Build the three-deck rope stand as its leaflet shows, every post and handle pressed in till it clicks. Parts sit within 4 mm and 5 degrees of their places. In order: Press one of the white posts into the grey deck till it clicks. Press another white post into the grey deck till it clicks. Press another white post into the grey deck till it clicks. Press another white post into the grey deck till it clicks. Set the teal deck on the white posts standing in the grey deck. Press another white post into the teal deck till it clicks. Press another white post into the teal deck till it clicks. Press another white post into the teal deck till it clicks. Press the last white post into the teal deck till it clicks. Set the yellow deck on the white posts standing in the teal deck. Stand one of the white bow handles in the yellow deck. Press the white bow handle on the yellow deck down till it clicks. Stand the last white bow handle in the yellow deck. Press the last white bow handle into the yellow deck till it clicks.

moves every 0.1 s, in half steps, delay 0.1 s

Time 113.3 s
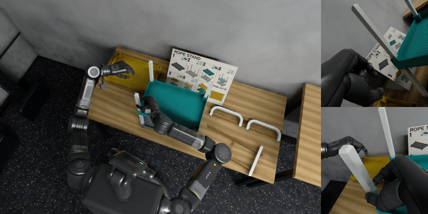C566 R473771375423558527531498595004t516532624i516559626m507545563r490543556l478541551e570771309 L456783425548586517418551472012t515472624i515434625m506456574r490460566l478461560e389792350

R503530497t503533484i507467482l500500501e503508497
R503540497495500498500t503538480i507462477
R504548499492500496500i506461476l500501500
R502550499490500495500t501537481m500500499r499500499l500500499
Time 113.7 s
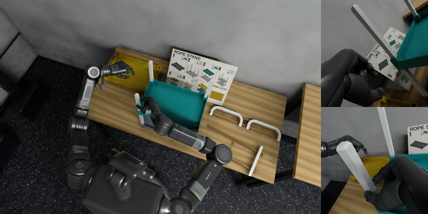C566 R473773374422557527531498595002t521535623i517558626m507545564r490543557l478541552e571772308 L456783425548586517418551472012t515472624i515434625m506456574r490460566l478461560e389793350

Rt499536481
R500526500495502498500
R498510501497502499500
R496508501
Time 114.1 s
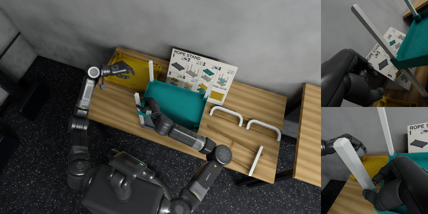C566 R473774374422557526531498595001t524535623i517559626m507545563r490543556l478542551e572772308 L456784425548586517418551472012t515472624i515434625m506456574r490460566l478461560e390793351

hold
hold
hold
R499512498497500499500
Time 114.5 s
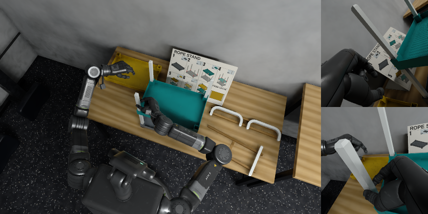C566 R473773375422557526531498595001t523535623i516559626m507545563r489543556l478542551e571772308 L456783425548586517418551472012t515472624i515434625m506456574r490460566l478461560e389792351

hold
hold
R498508501497502499500t498519493i503478491
R498506501500502500500t499500500i500499500
Rt500499500i500501500
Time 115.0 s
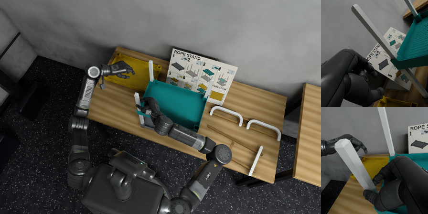C566 R473773375422557526531498595002t523535623i516559626m507545563r489543556l478542551e571772308 L456783425548586517418551472012t515472624i515434625m506456574r490460566l478461560e389792351

R499506498t500499500i500502500
Rt500499500i500502500
R505498496t500499500i500503500
R518496491t496493500i499507499m500500503r500500503l501499503
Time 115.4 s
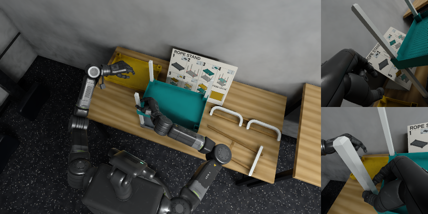C566 R473775375423557527531498595006t523532624i516561626m507545563r489543556l478542551e571773308 L456784425548586517418551472012t515472624i515434625m506456574r490460566l478461560e389793351

R535496485t493492500m500499504r500499504
R552494479502498499500t493495501m500499508r500498507l501498506e544492461
R563494474508494497500e555492445
R571498462527484493500t498501500r500501503l500500503e569508418
